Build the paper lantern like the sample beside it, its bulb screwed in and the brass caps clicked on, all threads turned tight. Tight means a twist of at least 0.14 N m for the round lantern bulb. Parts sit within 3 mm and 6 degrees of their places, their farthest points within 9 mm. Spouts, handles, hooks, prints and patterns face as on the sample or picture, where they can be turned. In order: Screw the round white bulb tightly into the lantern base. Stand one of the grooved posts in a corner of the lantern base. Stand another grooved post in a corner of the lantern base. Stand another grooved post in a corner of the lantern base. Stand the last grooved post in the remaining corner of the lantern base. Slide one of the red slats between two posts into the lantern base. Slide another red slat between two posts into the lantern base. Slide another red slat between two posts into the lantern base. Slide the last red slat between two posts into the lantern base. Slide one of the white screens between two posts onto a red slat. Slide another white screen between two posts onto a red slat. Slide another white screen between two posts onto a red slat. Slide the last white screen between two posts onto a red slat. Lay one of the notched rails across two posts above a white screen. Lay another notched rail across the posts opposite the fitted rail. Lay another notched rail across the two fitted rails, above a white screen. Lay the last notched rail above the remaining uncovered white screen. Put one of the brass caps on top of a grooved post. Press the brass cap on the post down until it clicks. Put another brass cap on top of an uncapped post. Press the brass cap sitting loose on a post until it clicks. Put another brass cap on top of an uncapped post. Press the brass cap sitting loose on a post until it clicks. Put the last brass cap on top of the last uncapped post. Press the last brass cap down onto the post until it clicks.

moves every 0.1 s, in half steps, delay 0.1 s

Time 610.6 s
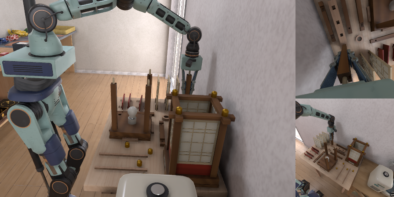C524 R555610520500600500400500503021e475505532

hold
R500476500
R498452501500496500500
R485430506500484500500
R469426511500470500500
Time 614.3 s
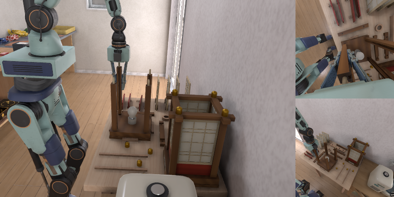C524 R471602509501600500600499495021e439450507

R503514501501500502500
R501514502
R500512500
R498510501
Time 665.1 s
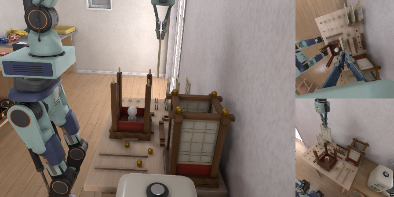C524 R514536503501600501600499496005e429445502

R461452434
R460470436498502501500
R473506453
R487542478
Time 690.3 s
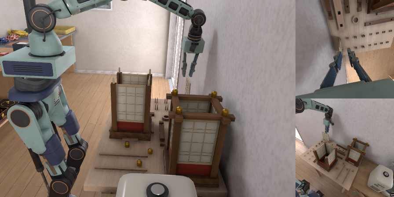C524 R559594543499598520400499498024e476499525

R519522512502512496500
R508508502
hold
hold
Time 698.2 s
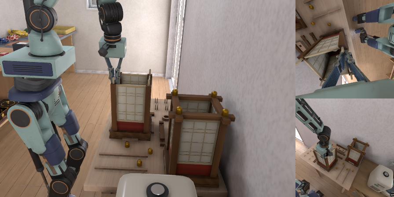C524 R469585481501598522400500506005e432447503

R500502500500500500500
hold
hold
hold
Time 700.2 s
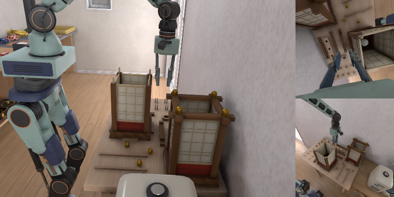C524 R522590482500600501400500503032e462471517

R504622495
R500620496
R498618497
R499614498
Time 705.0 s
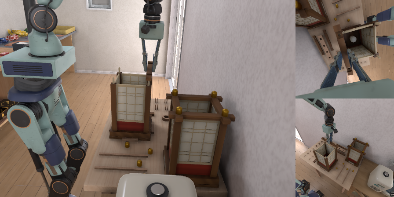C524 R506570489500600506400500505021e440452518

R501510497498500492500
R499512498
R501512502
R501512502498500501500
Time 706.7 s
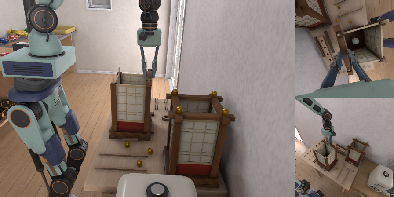C524 R505579489504600499400504505021e441454520

hold
hold
R500504500498500501511
hold
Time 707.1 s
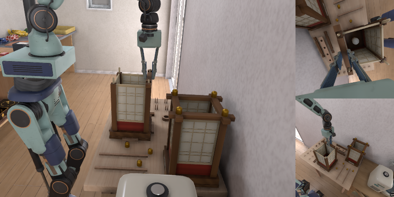C524 R505579489504600499400504505022e442454521

hold
hold
hold
hold
R500478500
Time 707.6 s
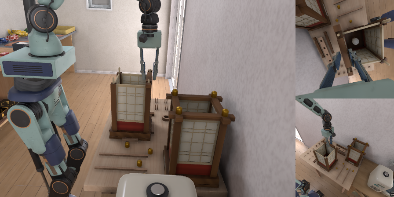C524 R505580489504600499400504505032e442455521

R506458499
R533456497501498497500
R564468495
R591494493
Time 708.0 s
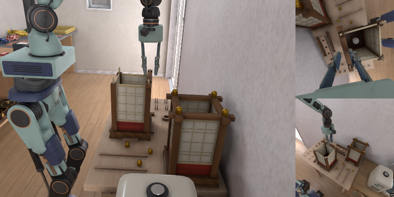C524 R510572489505600499400505505032e442454520

R603522493501500497500
R607538493
R606544491500498496500
R602552491
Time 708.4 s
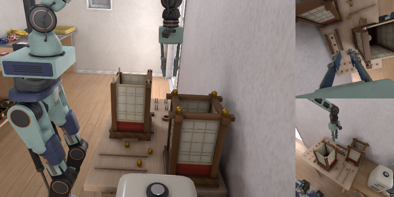C524 R532577487506600499400506504032e459469519

R597558492501498495500
R591568493
R584576493
R576588495500500496500
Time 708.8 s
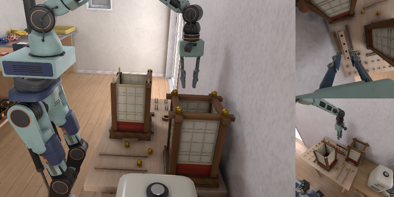C524 R553590485507600500400507503032e474489514

R562596496
R547604498
R535608496500498496500
R521612497
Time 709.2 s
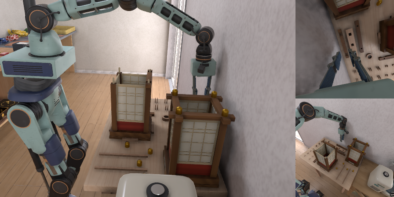C524 R565611484507600499400507503032e482512507

R511608498
R504588500
R501564502
R500530500
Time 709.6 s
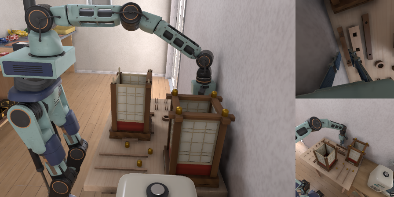C524 R567632484508600499400508502032e484527504

R500510500
hold
hold
R503518501502500499500
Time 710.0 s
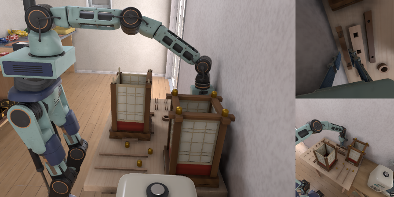C524 R567635484509600499400509502032e484528504

R503536501
R499542498500502500500
R500532500
R500518500
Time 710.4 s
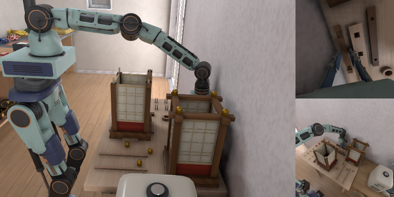C524 R568642484509600500400509503032e484535502

hold
hold
R499500498500500500477
hold
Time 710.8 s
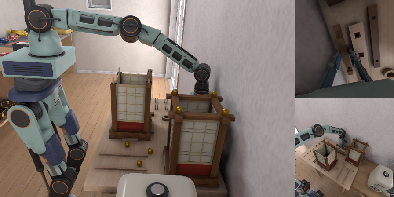C524 R568643484509600500400509503032e484536502

hold
hold
hold
R501500502
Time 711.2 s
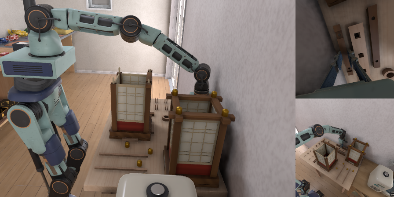C524 R568643484509600500400509503021e484536502

hold
hold
hold
R500474500
R502444499e504448519
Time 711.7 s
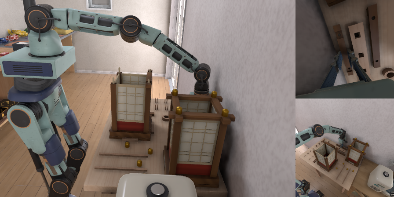C524 R568641484510600500401510503021e484533503

R500410500e499426522
R498390501e494414522
R500376500
R498376501
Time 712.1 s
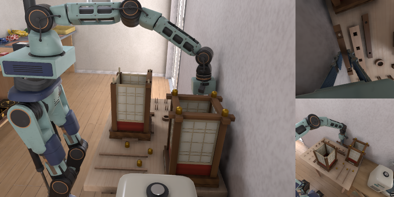C524 R568618484510599500401510503021e483515507

R497380499
R493378500
R480380502
R464386502
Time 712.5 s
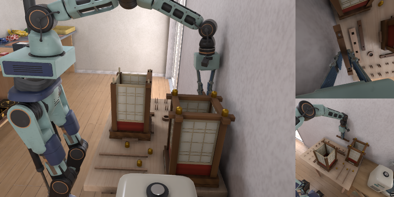C524 R566592484510599500401510503021e478497510

R440400505
R420416505498500504500e440402540
R402436507
R389456509498502504500
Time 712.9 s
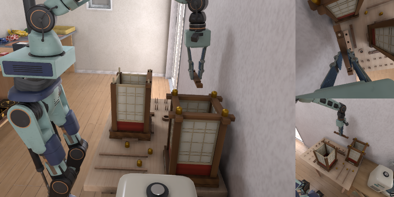C524 R549573486510600499401510503021e465475517

R381474507498502504500
R377486507498502504500
R375492509498502504500
R375492509496502505500
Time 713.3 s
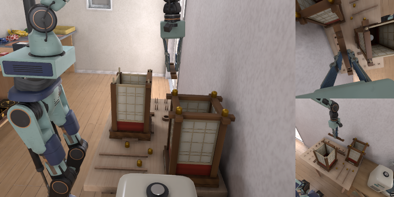C524 R523568488509600498401509504021e445457521

R377492507
R378494509498502504500
R379494506498502504500
R379494506498502504500
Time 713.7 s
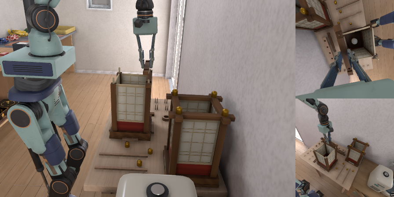C524 R496567490508600496400508505021e424445517

R380498508498502504500
R384504508498502504500
R417516505
R453526502498500504500
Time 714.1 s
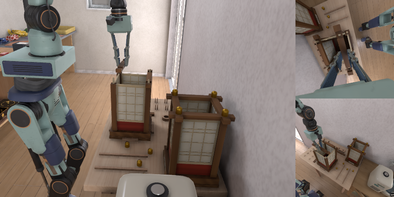C524 R472568491507600495400507506021e404439503

R482518501
R496506500
hold
hold
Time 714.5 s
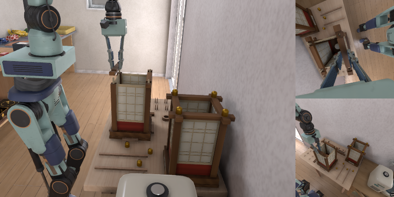C524 R470571491505600494400506506021e404439504

R503508501
R504516500499500503500
R503518498501500502500
R501514497503500501500
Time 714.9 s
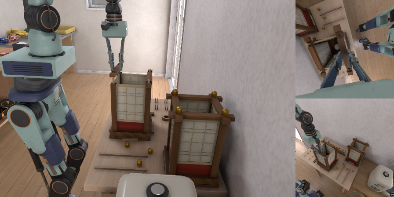C524 R470573492504600494400504506021e408439508

R497510495506500499500
R498508497506500499500
R502506499504500500500
hold
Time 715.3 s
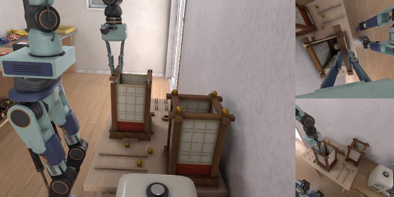C524 R470575491505600498400505506021e411440509

R500500500
hold
hold
hold
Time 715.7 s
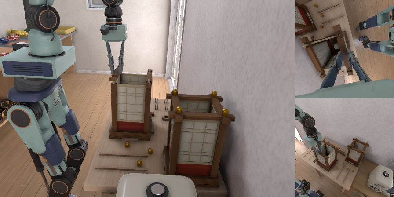C524 R470575491505600498400505506021e411440509

R500506500501500502500
R503512501501498502500e522506522
R503516501501498502500
R501516502
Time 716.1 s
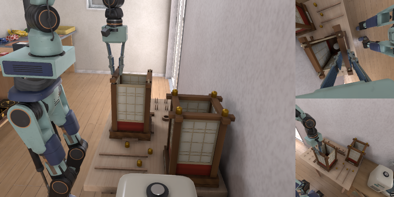C524 R470578491503600499400503505021e414441512

R500514500
R500512500
R500508500
R499504498500500500500
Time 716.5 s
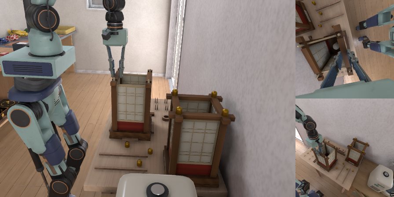C524 R470580491503600499400503505021e417442513

hold
hold
R500504500500500500511
hold
hold
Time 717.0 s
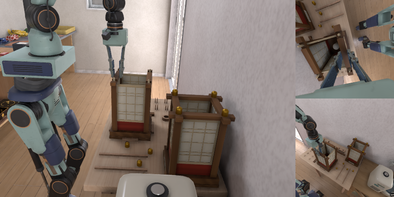C524 R470580491503600499400503505028e417442513

hold
hold
hold
R501476502500498500500
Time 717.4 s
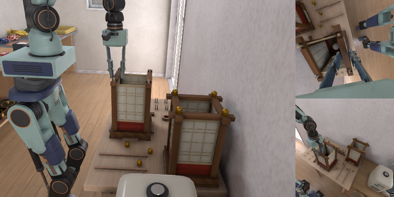C524 R470580491503600499400503505032e417442513

R503450505500494500500
R511440519500476500500
R520448534499454503500
R527468547499438503500
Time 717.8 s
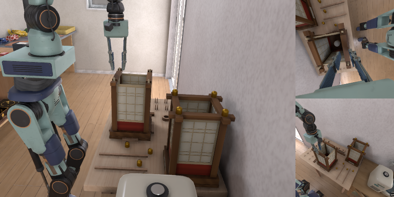C524 R473569495503600500401503487032e407439507

R531490553501430502500
R531504553501430502500
R532510555501428502500
R530514554500428500500
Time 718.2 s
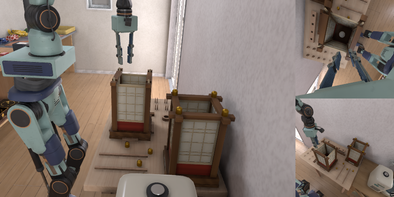C524 R479568505502600501418502443032e411440511

R530518554500430500500
R531528553500430500500
R531544553500430500500e549526543
R528572548500434500500
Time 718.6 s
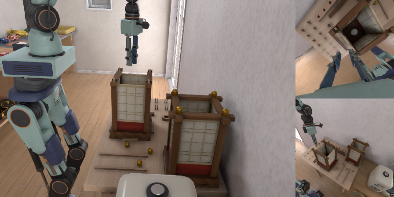C524 R487575519501600500465500406032e422445521

R525596543500442500500
R517612529502460499500
R510620517502476499500
R504624507502488499500
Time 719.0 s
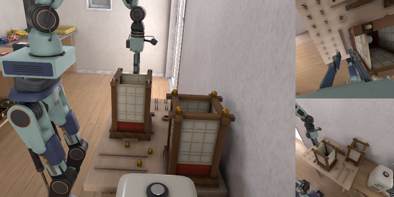C524 R491598526500600500497500400032e441457530

R501624502
R500622500501500497500
R499618498
R499596498
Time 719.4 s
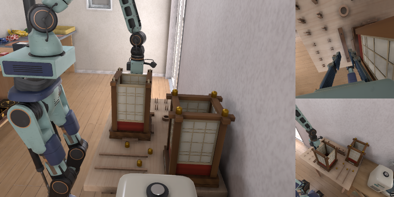C524 R491623526500600500500500400032e455469531

R501568497
R499536498
hold
hold
